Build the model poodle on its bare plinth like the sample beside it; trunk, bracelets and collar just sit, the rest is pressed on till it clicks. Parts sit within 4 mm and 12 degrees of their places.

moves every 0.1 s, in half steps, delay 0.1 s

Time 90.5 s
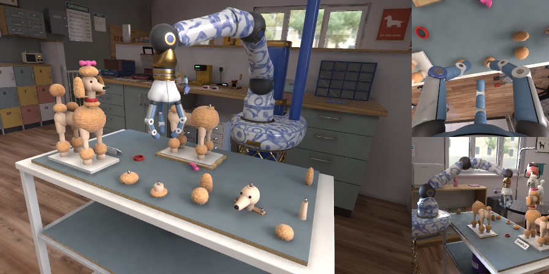C518 R474556409500600500541500409040t500472647i525514647m476514647e535479459

R495586433498482501500
R496580456498484501500
R497566478497488502500
R497538492
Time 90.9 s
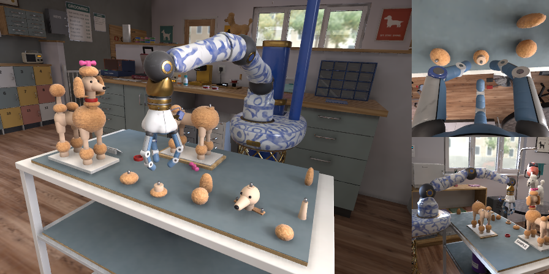C518 R474573397499600500552500414041t500472647i525514647m476514647e530494454

hold
hold
hold
hold
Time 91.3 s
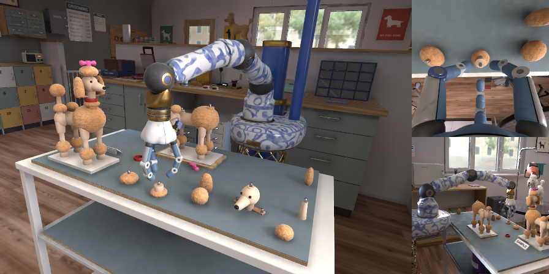C518 R474576396499600499553499415041t500472647i525514647m476514647e530494454

R499516498
R499532498
R500542500
R500540500t500503500i497499500m502498500
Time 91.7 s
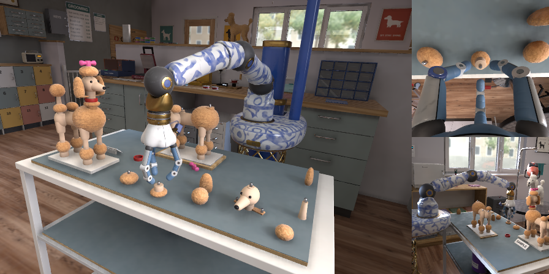C518 R474580396499600499553499415041t500472647i525514647m476514647e529497453

R500532500t500505500i495497500m504497500
R500522500t500505500
Rt500505500i495497500m504498500
Rt500505500i495497500m504498500
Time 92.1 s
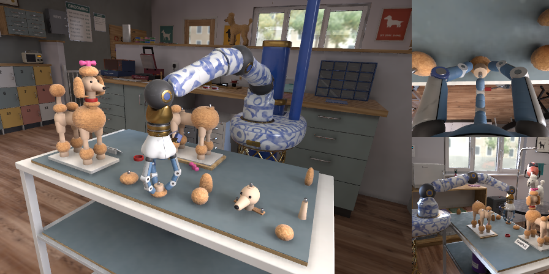C518 R474586396499600499553499415032t500477647i521512647m479512647e529499453

R500500500t500505500i495497500m504498500
Rt500505500i499500500m504498500
Rt500500499m504497500
Rt500499499i500500499m505497500
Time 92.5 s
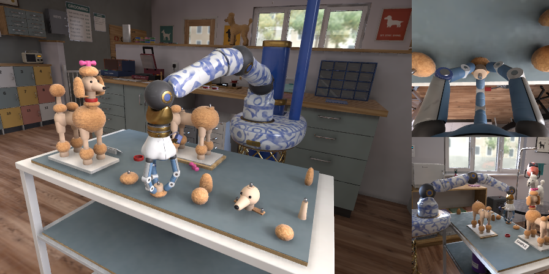C518 R474586396499600498553499415025t500481647i518511648m483510647e529499453

R500498500t500509496i488493494m509494495
R500482500t500508498i490494496m507496496
R501458504t500508498e507480500
R505428511t500508497i491494496m508496496e517454507
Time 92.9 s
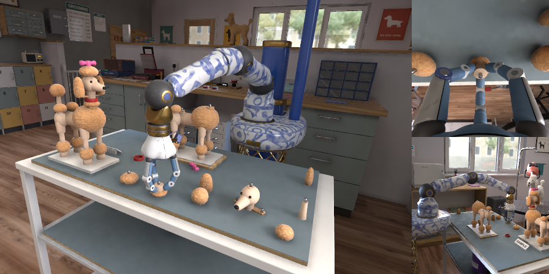C518 R474584396499600498553499415022t500481647i516510646m484509647e530497453

R513408522t500509496i490493495m509495495e525432514
R521404537t500510496i489492495m510494495e533416523
R527410549500500497500i488492494m511493494e541412530
R534414559t500511495i487491493m512493493
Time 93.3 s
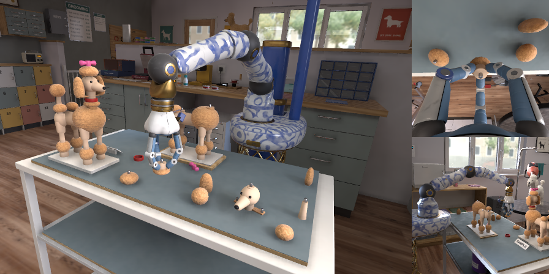C518 R477566401499600498553499415021t500482647i516510647m485509646e537480458

R536420565t500512495i486490492m513492493
R538426571t500513494i485490491m514492492
R540432575i484489491m515491492
R542436578t500514493i483489490m516491491
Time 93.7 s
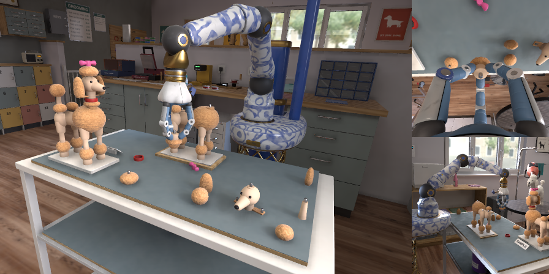C518 R484549415499600497553498415021t500482647i516510646m485509646e547462469

R542438578t500515492i482488489m517490490
R543442580t500516492i481488489
R546444583t500517492i480487488m518489489e541446576
R547448584t500517491i479487487m519488488
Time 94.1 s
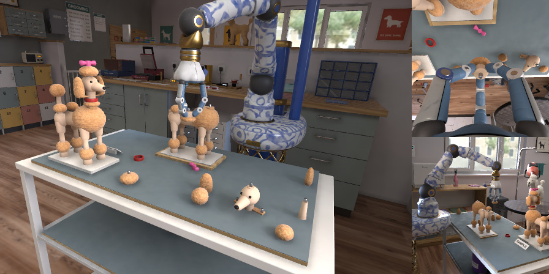C518 R493536432499600497553498415020t500482646i516510646m485509646e556448485

R547452584t500518491i478486486m520488487
R545456588t500519490i477485485m521487487
R545460586t500520490i476485484m522487486
R539476573t500520489i475484483m523487485
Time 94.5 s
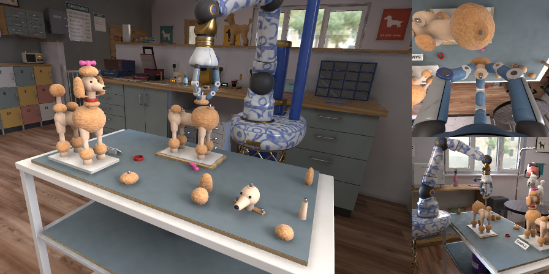C518 R503526450499600497553498415020t500482646i516510646m485509646e561439508

R528490554t500521488i474484482m524486484
R515498529
hold
R500500500502498499500
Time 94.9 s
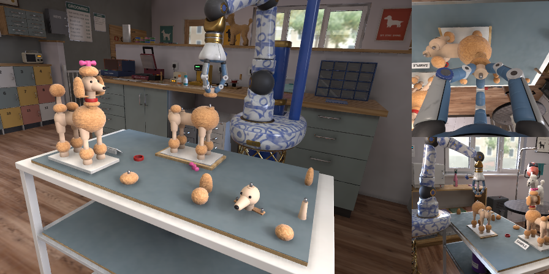C518 R508524459499600498553499415020t500483646i516510646m485509646e561438519

hold
hold
hold
hold
R499514498503500493500
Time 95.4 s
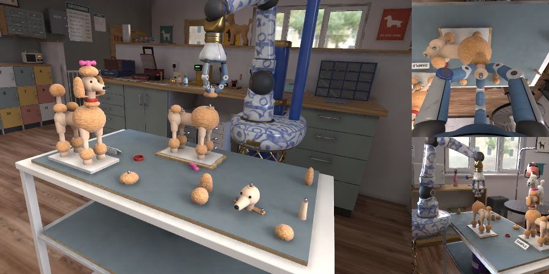C518 R508524459500600498553499416020t500483646i516510646m485509646e561438518

R498528497502500489500
R498532497501500492500
R500526500
R501524502
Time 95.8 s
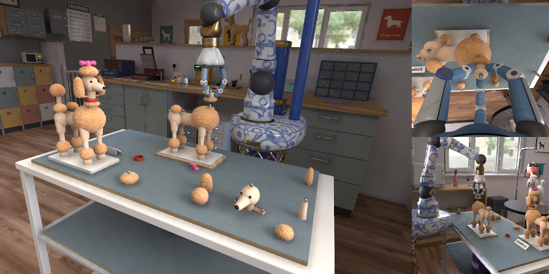C518 R508530459505600500553497416020t500483646i516510646m485509646e561439512

R500524500
R500516500
hold
Rm523487486
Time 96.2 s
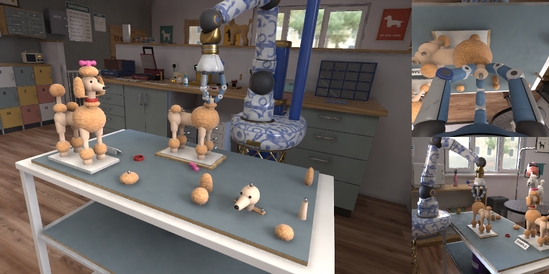C518 R508533459505600500553497416020t500483646i516510646m485509646e560439510

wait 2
R500506500
R500508500
R500512500
R500516500
R502518499t500520489m524486484
hold
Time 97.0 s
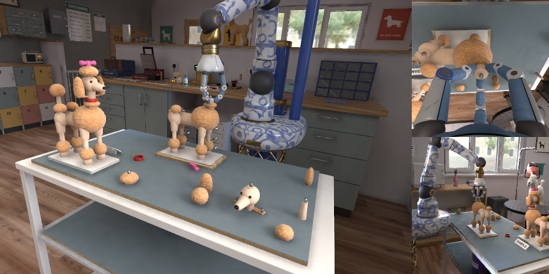C518 R508533459505600499553497416020t500483646i516510646m485509645e560439510

hold
hold
R500520500t500524487i471482479m527484481
R500522500t500524486i470481478m528484480
R500522500
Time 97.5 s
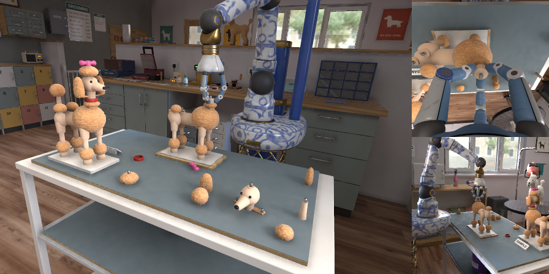C518 R508534459505600499553497415019t500483646i516510646m486509645e560439510

hold
hold
R500510500t500513494i483490491m515491492
R500500500t500501500i499500500m501500500
R501500502t500499500i501500500m499500500
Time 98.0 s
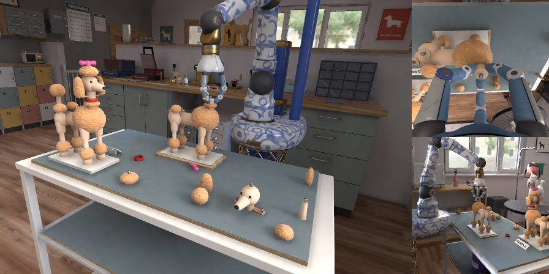C518 R508534459505600500553497416020t500483646i516510646m486509645e560439510

R501500502t500498500i501501500m499501500
Rt500498499i501500499m498501500
Rt500498500i502501500m498501500
Rt500495500i505502500m494503501
Rt500495501m494503501
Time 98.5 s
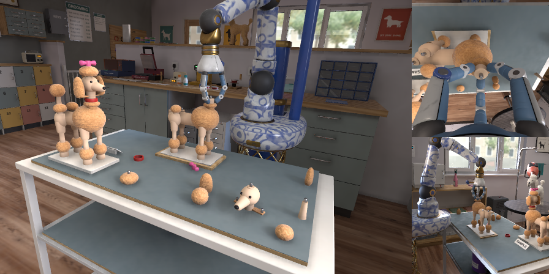C518 R508534459505600500553497416026t500479646i519512646m483511645e560439510

Rt500495501
Ri502500500
R500488500
R500468500
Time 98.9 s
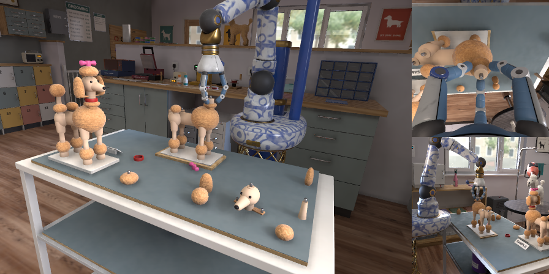C518 R508533459505600500553497416036t500474647i523513647m478513646e560439511

R489462481500496500500t500494500i505503500m495503500
R471472452500490500500t500493500i506503500m494503500
R449496438501486502500i505503500
R427522444500484503500
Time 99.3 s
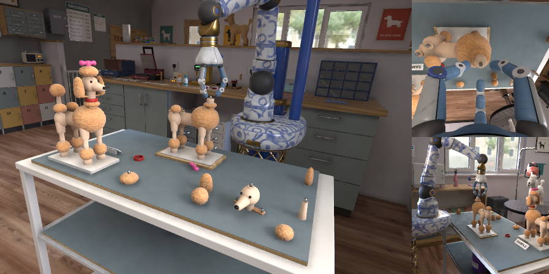C518 R504527453505600500557497418047t500468647i527516647m473516646e559441502

R414540457497484502500e463542401
R408550466497484502500
R411556474498484504500
R413558483498484504500
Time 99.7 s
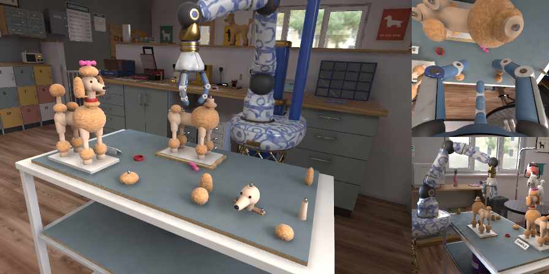C518 R486536444504600500567497425050t500467647i529516647m472517646e549451483

R412562489498482504500
R411564494498482504500
R414568499498484504500
R416570505500484503500
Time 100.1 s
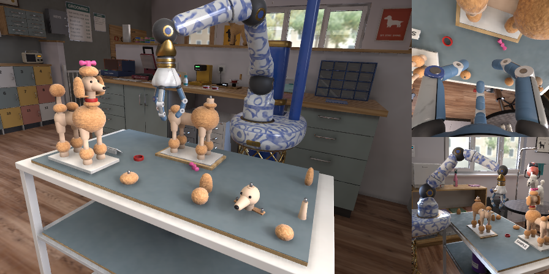C518 R468549442503600500576498435050t500467647i529516647m471517646e535462475

R420572512500484503500
R424576521498482504500
R433578530498482504500e446550496
R443580540498484504500e451546500
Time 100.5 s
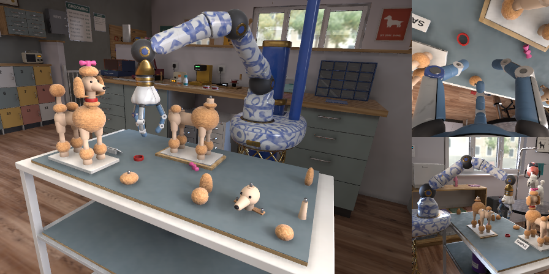C518 R452564445502600500583498445050t500467647i529516647m471517646e521474472

R456572545499486506500
R475556544500488503500
R489534530500492503500
R498516514
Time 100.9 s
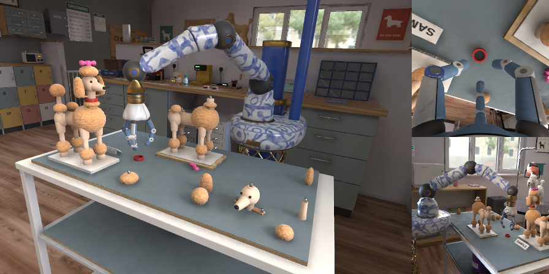C518 R445578453501600500588499453050t500467647i529516647m471517646e514479474

hold
R500498500
hold
hold
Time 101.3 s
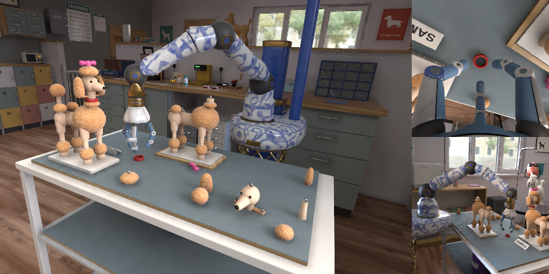C518 R444579454500600500589500454050t500467647i529516647m471517646e514479474

R500502500
R500516500
R501530502
R501538502
R500538500t500503500i497499500m502499500
